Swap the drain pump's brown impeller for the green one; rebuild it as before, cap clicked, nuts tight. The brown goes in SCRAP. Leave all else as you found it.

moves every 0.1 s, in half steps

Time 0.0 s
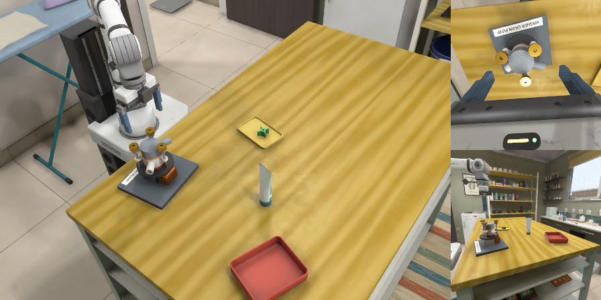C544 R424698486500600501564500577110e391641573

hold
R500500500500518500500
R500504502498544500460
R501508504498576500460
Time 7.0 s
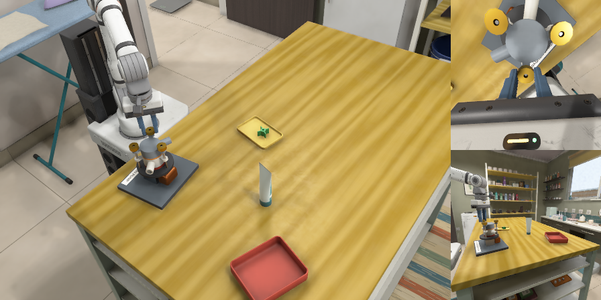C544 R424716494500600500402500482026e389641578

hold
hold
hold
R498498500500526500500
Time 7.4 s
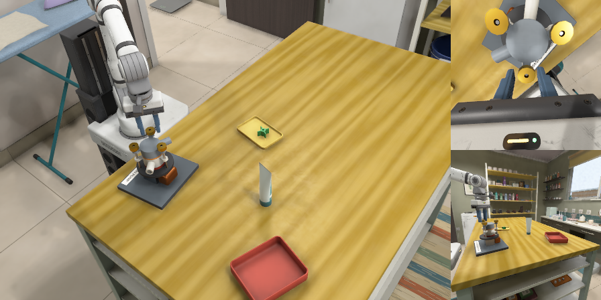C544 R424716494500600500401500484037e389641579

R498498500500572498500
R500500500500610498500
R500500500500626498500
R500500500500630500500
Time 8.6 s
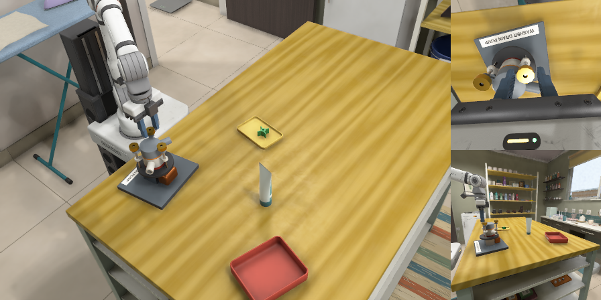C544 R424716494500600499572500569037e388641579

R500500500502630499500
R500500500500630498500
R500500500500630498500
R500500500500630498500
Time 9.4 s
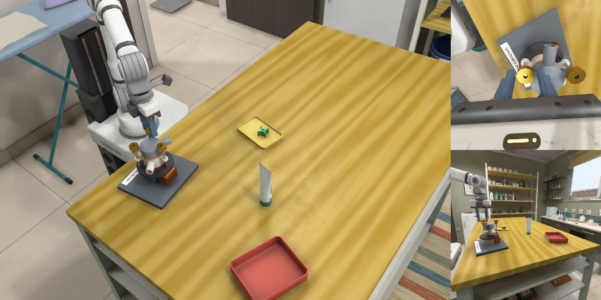C544 R424717494500600500551500414037e389641579

R500498500500630498500
R500498500500630498500
R500500500500630498500
R500500500500630500500
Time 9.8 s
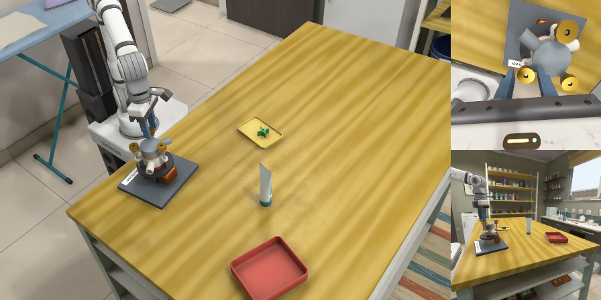C544 R424716494500600500465500406037e388641579

R500500500500630500500
R500500500500604498463
R500500500500556498500
R500500500500518500500
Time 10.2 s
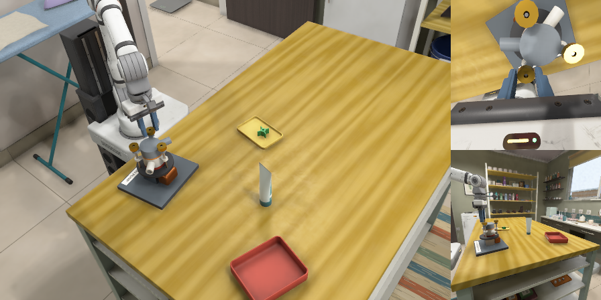C544 R424716494500600500419500441029e388641579

R500500500
hold
hold
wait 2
R500498500500452500500
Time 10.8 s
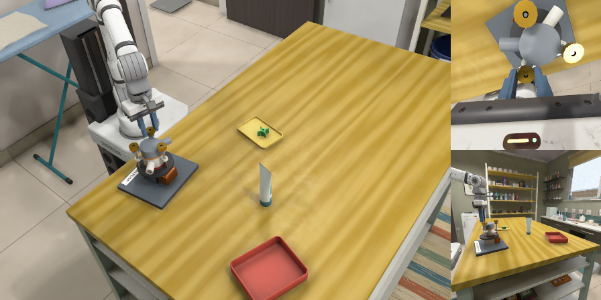C544 R424716494500600500420500441028e388641579

R500498500500404502500
R500498500500374502500
R500498500500370502500
R500498500500370502500
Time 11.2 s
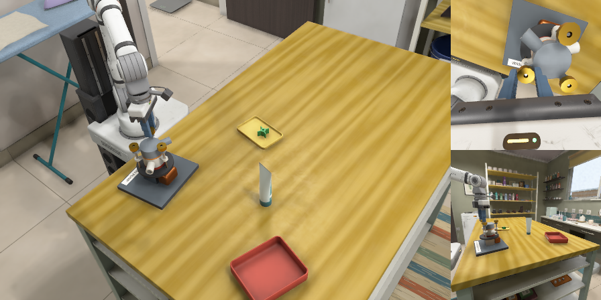C544 R424716494501600500492501400028e389641579

R500498500498370501500
R500498500498370501500
R500498500498368501500
R500498500496368501500
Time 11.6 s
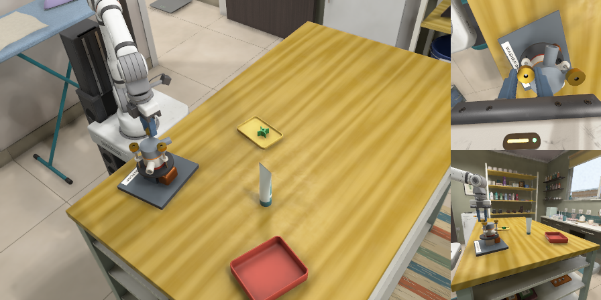C544 R424716494500600501573501431028e389641578

R500498500496370501500
R500498500498370501500
R500498500498370500500
R500498500498370500500
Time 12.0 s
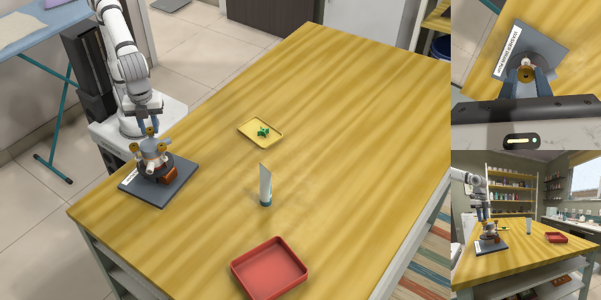C544 R424716494500600500599500514028e389641578

R500498500498370500500
R500498500498368500500
R500498500498368501500
R500498500498370501500
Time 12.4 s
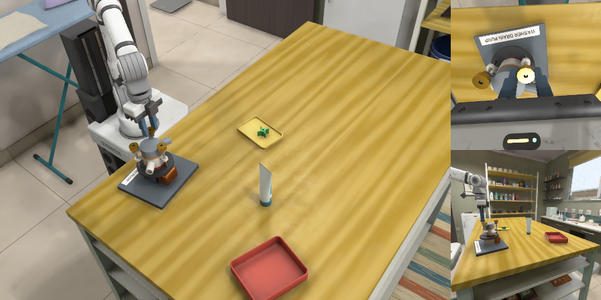C544 R424716494500600500550500586028e389641579

R500498500498370501500
R502498500498370501500
R502500500498370501500
R502500500498368501500
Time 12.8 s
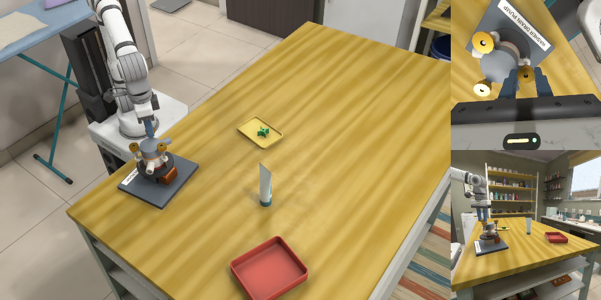C544 R424716494500600501464499593028e389641578

R502500500498368501500
R502500500498370500500
R502500500498370500500
R502500500498370500500
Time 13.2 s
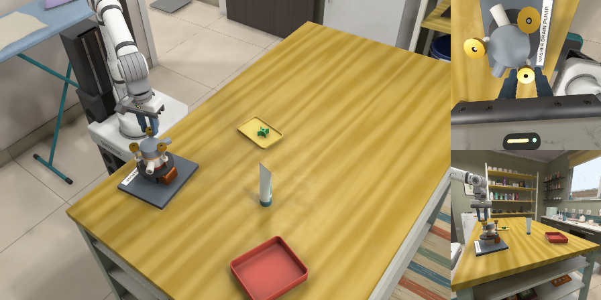C544 R424716494500600501405499530028e389641578

R502500500498376500500
R500500500498418500500
hold
hold
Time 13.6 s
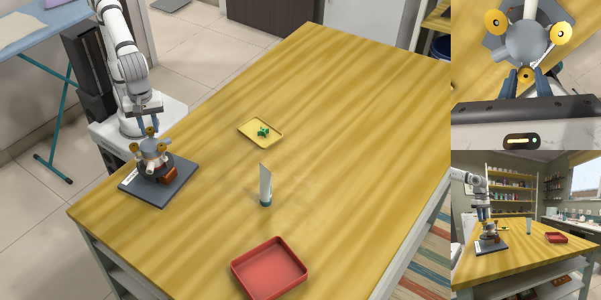C544 R424716494500600500401500483028e389641578

hold
R500500500498500500510
R500500500498500500509
hold
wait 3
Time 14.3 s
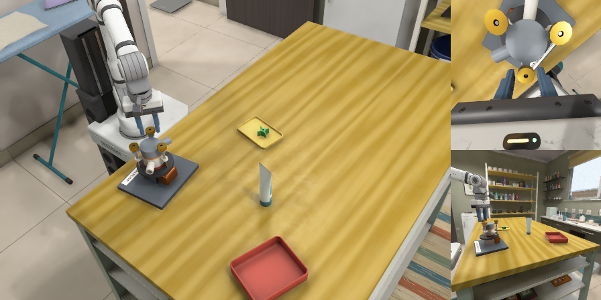C544 R424716494500600500401500483037e388641579

R500500500500526498500
R500500500500572498500
R500498500500610498500
R500498500502626500500
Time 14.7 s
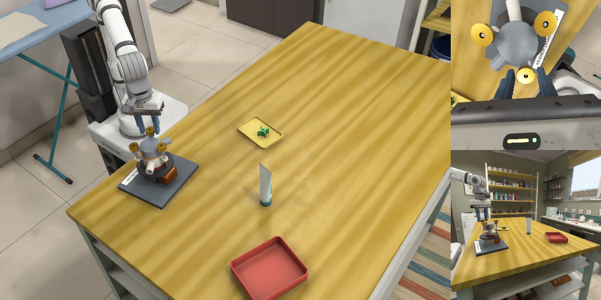C544 R424716494500600500403500524037e388641579

R500500500502628500500
R500500500500630498500
R500500500500630498500
R500498502500630498500
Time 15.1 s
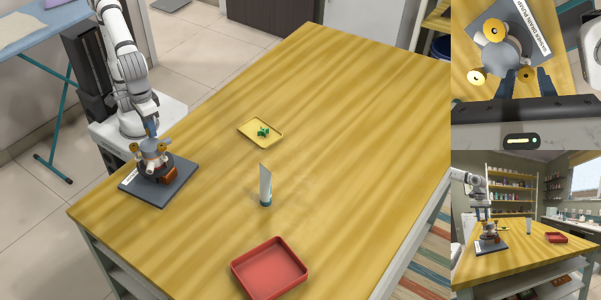C544 R424716494500600500458501591037e388641579

R500500500502630500500
R500500500500632500500
R500500500500632500500
R500500500500630498500
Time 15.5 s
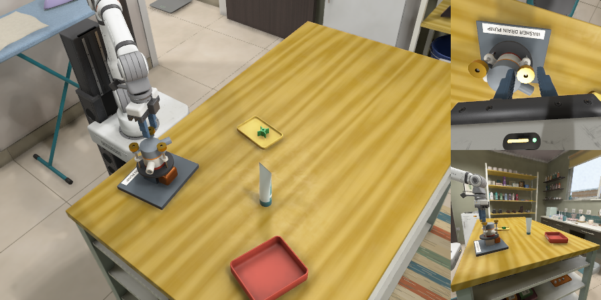C544 R424716494500600499545501589037e388641579

R500500500500630498500
R500500500500630498500
R500500500500630498500
R500500500500630498500
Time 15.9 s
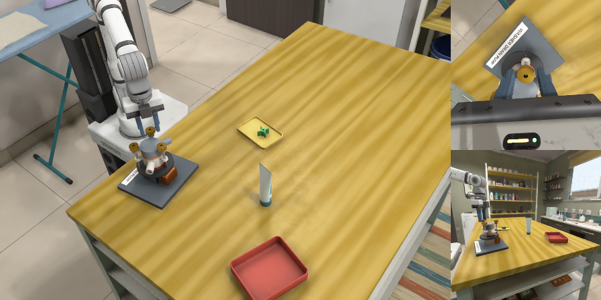C544 R424716494500600499598500520037e388641579

R500500500502630499500
R500500500502630499500
R500500500500632498500
R500500500500632500500
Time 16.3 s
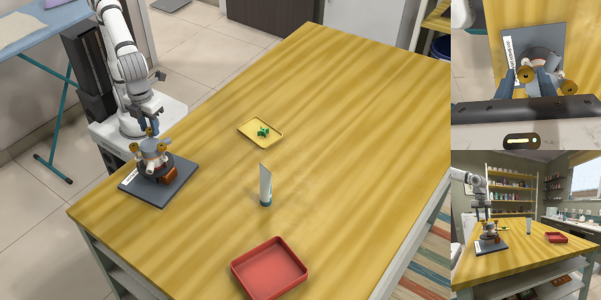C544 R424716494500600500577500436037e389641579

R500498500500630500500
R500500500500630498500
R500500500500630498500
R500500502500630498500
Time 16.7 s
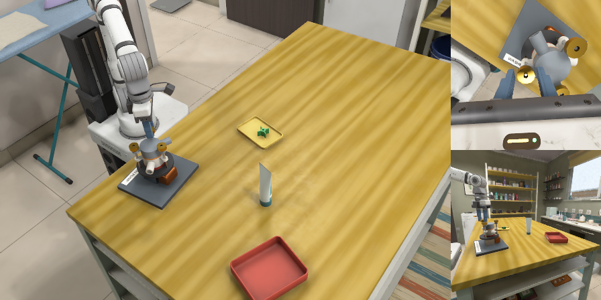C544 R424716494500600500498500400037e388641579

R500498500500630500500
R500500500500632500500
R500500500500604498463
R500500500500556498500
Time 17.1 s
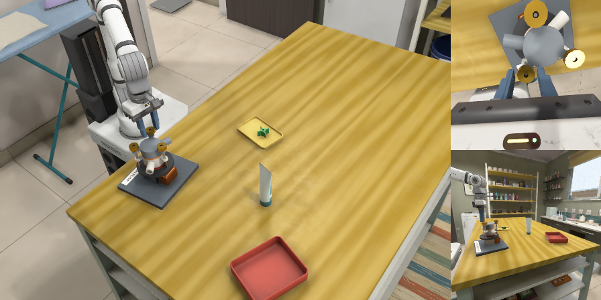C544 R424716494500600500423500436037e388641579

hold
hold
hold
hold
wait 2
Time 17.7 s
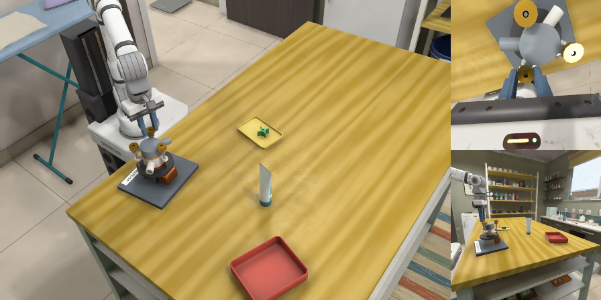C544 R424716494500600500419500441027e388641579

R500494500500476500500
R500492500500448502500
R500490500500416502500
R502490500500392502500
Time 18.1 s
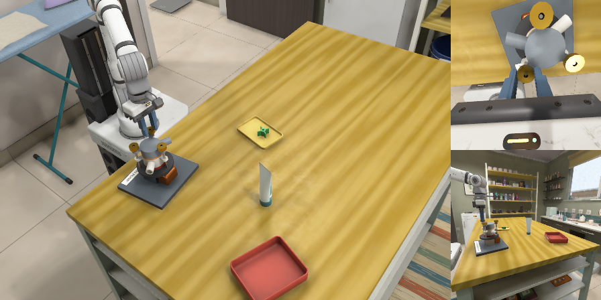C544 R424716494500600500441500419027e389641579

R502490500498380500500
R502490500498376500500
R502490500498376500500
R502490500498376500500
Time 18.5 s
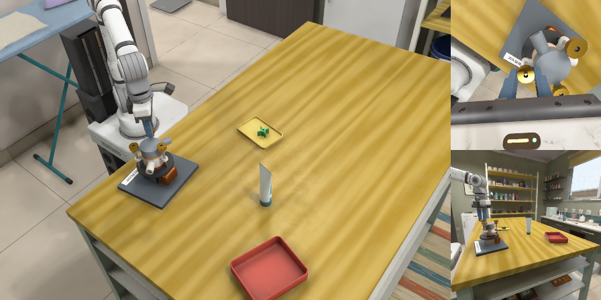C544 R424716494500600500521500402027e389641579

R502490500498376500500
R502490500498376500500
R502490500498374500500
R502490500498374500500
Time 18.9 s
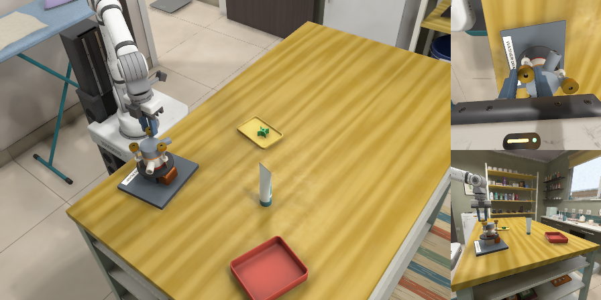C544 R424716494500600500588500452027e389641579

R502492500498376500500
R502492500498376500500
R500492500500376502500
R500492502500376502500
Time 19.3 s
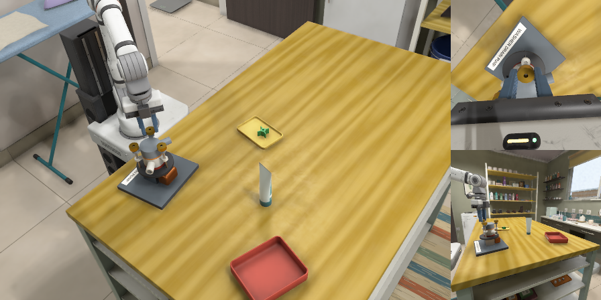C544 R424716494500600500594500535027e389641579

R500492500498376501500
R500492500498376500500
R500492500498374501500
R500492500498374501500
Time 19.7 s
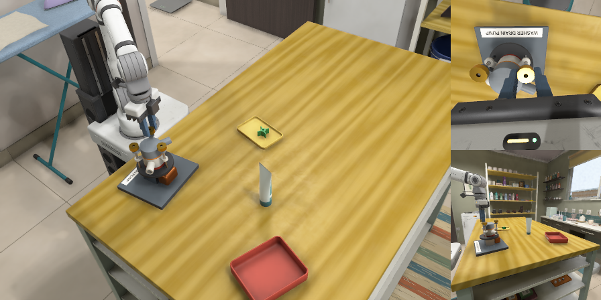C544 R424716494500600500535500594027e389641579

R500492500498376501500
R500492500500384500500
R500492500500424500500
R500492500498466500500
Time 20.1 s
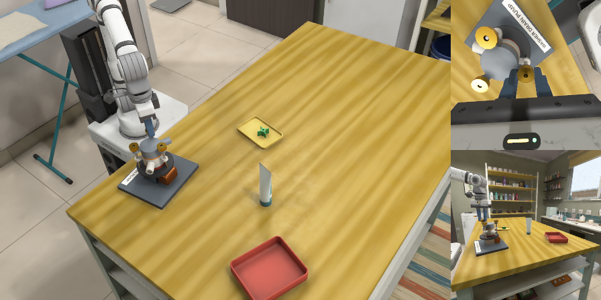C544 R424716494500600501462499593026e389641578

hold
hold
R500492500498454500500
R500492500498406500500
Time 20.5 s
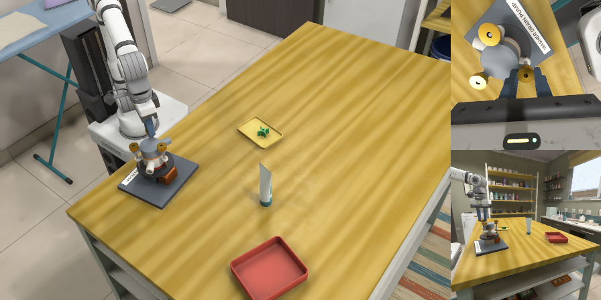C544 R424716494500600500451500587026e389641579

R500492500498376500500
R500492500498372501500
R500492500498370501500
R500492500498378500500
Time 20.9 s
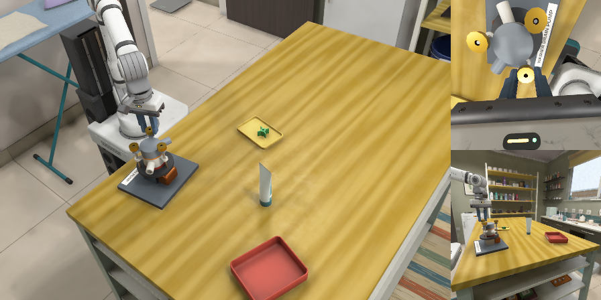C544 R424716494500600500402500519026e389641579

R500492500498418500500
hold
hold
hold
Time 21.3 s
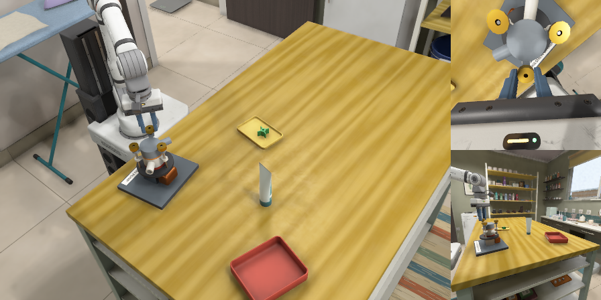C544 R424714494500600499401500483026e388641579

R500502500502500500500
hold
hold
R500484500
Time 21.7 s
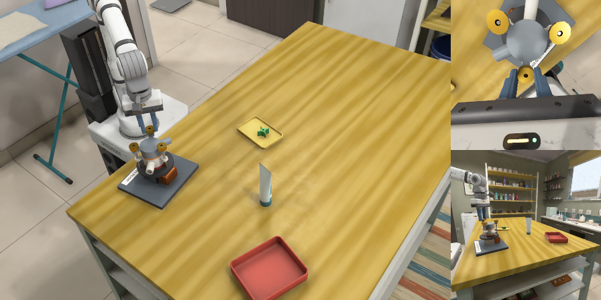C544 R424715494500600500401500483026e388641579

R506468500500504500500
R532452496500528500500
R567450490500556500500
R595462483500588500500
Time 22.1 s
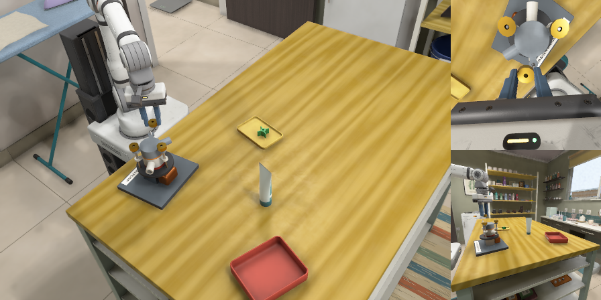C544 R430707493500600500400500501026e389641577

R608484480500608498500
R613506479500618498500
R612524481500620498500
R606544482500620498500
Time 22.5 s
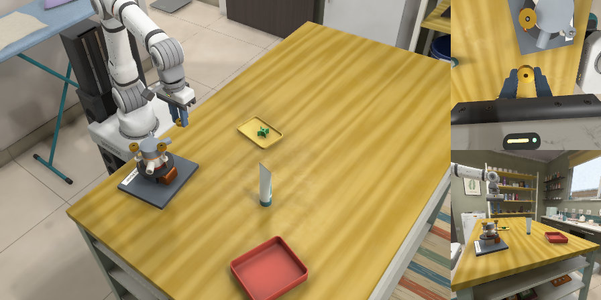C544 R452707489499600500429500571026e398642565

R598560482501620496500
R585576485501622496500
R572588485500622498500
R556600490500622498500
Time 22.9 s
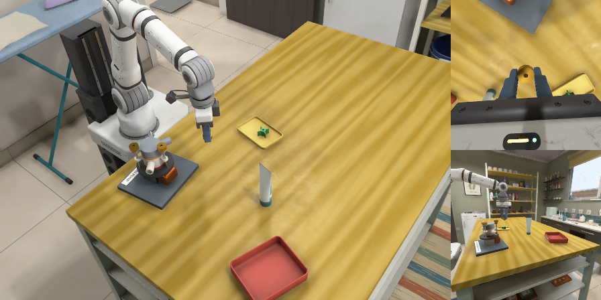C544 R469721486500600500505500600026e409646555

R543606493500620498500
R528606495500620498500
R519602497500618498500
R511590499500602498500
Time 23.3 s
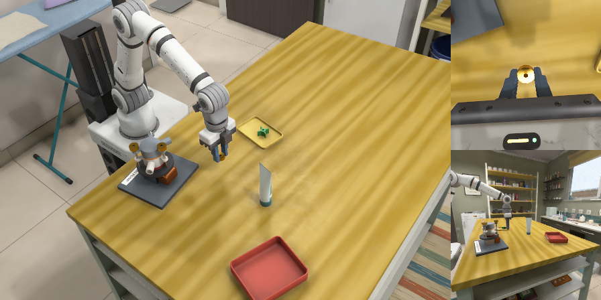C544 R476742485500600500576500565026e417650549

R504574499500580498500
R500554500500548500500
R498538500
R500518500
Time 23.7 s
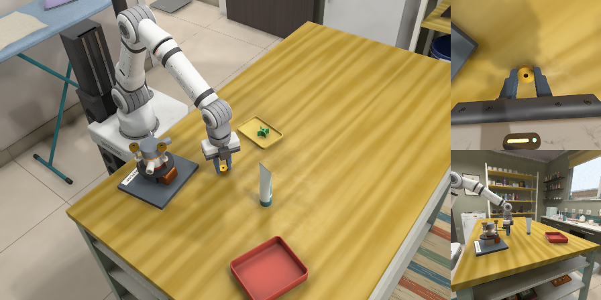C544 R477754485500600500595500531026e420652545

hold
hold
R500504500500500500514
hold
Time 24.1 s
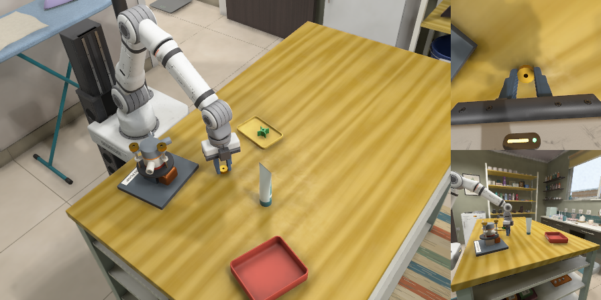C544 R477755485500600500595500531029e420652545

R500504500
hold
R498486500
R498466500
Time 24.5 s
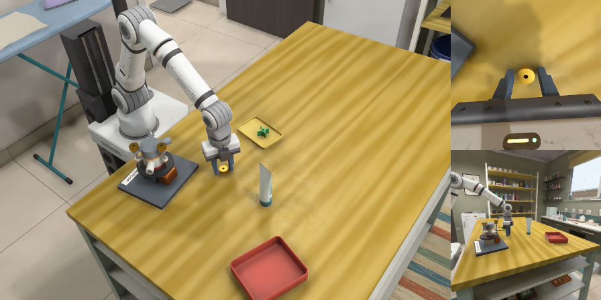C544 R477755485500600500595500531040e420652545

R498438500500512500500
R496414501500536500500
R490398499500564500500
R480390499500586498500
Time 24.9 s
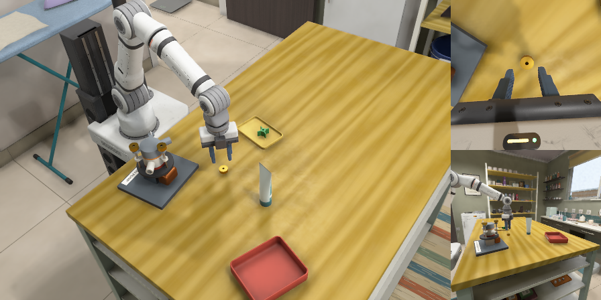C544 R476739485500600500600500509040e416649549

R466392497500600498500
R453398496502604499500
R439408495502606500500
R428418492502606500500
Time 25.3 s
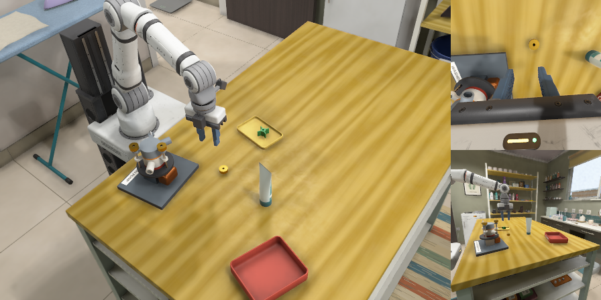C544 R468719484500600500582500443040e408646555

R414432490500606500500
R404446490500604500500
R397460490500604500500
R393474489500606500500
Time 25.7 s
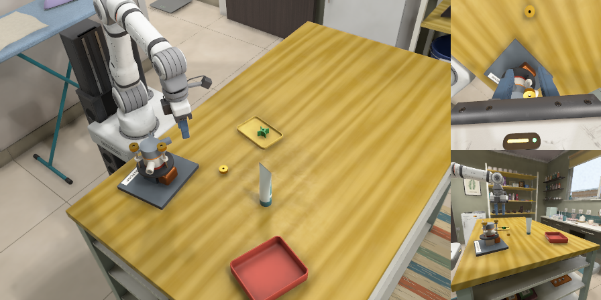C544 R449707482501600500523499403040e400643561

R389486488502606500500
R388498488502606500500
R392510487500604500500
R398518488500604500500
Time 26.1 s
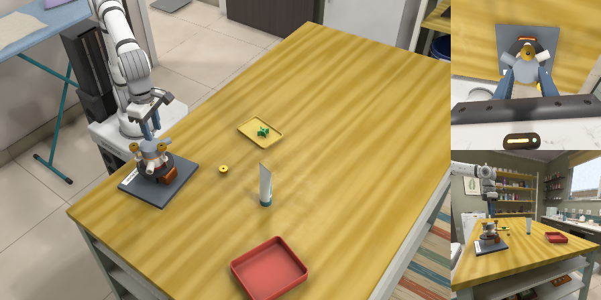C544 R427706479501600500452500412040e393642566

R414524490500596500500
R440526493500582502500
R468520496500556502500
R488510499
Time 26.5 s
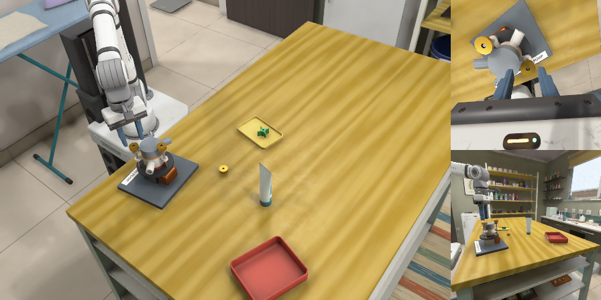C544 R414711478500600500412500452040e391642568

R496504499500506500500
hold
hold
R502510499
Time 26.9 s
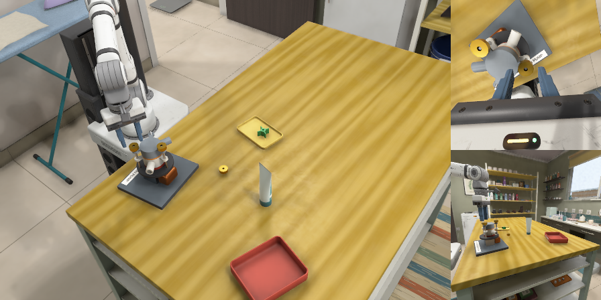C544 R414711478500600500411500455040e391642568

R502520499
R502528499
R500526498
R500516500
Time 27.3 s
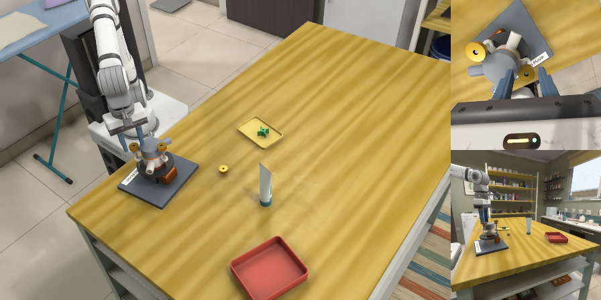C544 R414716477500600500411500454040e392642567

hold
hold
R500500500500500500460
R500500500
hold
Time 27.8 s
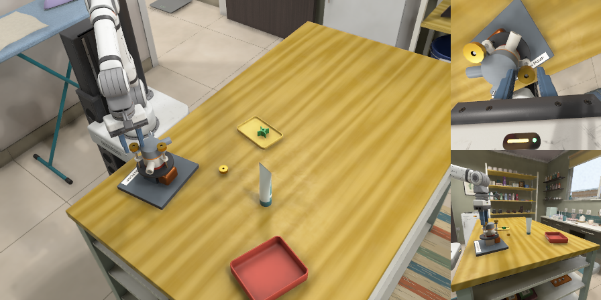C544 R414717477500600500411500454032e392642567

hold
hold
hold
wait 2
R502498500500452500500
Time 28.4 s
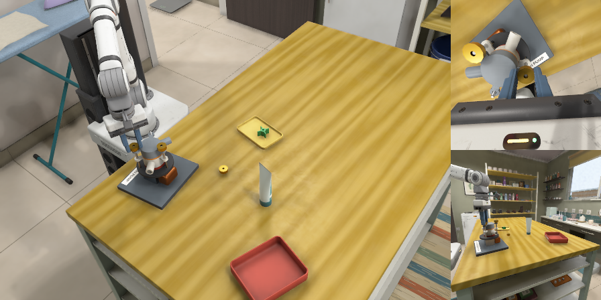C544 R414717477500600500411500454027e392642567

R502498500500404502500
R502498500500374502500
R502498500500370502500
R502498500500368502500
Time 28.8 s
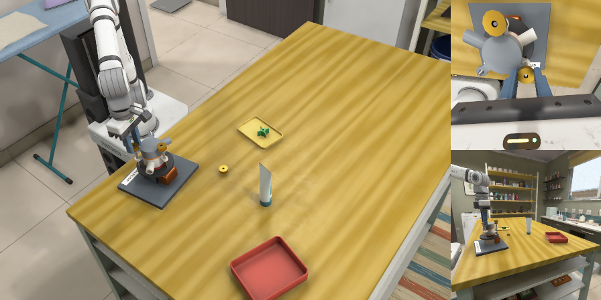C544 R414717477500600500465500406026e392642566

R500498500500368502500
R500498500500368502500
R500498500498370501500
R500498500498370501500
